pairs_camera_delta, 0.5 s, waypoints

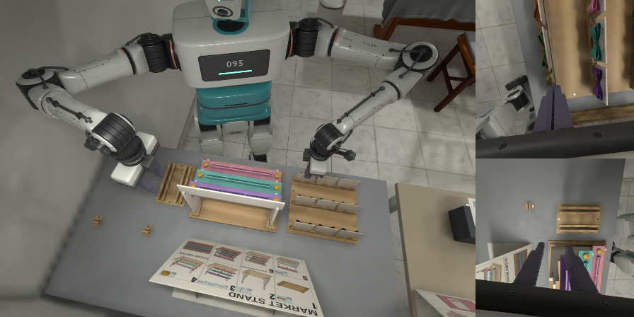R -240 68 716, 2 46 89, 31 -84 43, 40. L 264 60 925, 3 47 88, -18 87 -46, 1. Base. Camera 1730, -2 -47 -88

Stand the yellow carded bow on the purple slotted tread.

R: position x=+0 y=+0 z=+0 | L: position x=-10 y=-30 z=-61 grip=-1 | base forward=+0 left=+0 turn_left=+0.0
